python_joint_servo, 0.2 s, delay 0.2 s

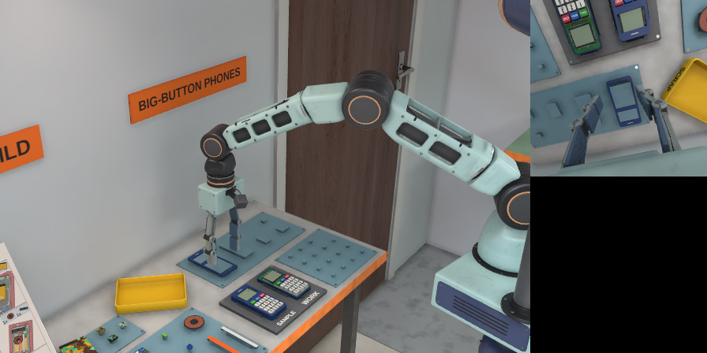R joints -38 55 -11 64 10 61 17, 567 337 60, -1 0 -100, -17 99 0, 68. Torso joints 352. Base. Camera -467 1121 898, 67 -59 -44, -66 -75 0
arm.servo_j([-0.661, 0.967, -0.192, 1.125, 0.181, 1.073, 0.292])
arm.gripper.move(0.068)
torso.move(0.352)
base.move(0.000, 0.000, 0.000)

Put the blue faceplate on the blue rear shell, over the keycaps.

arm.servo_j([-0.633, 1.084, -0.186, 0.930, 0.183, 1.136, 0.297])
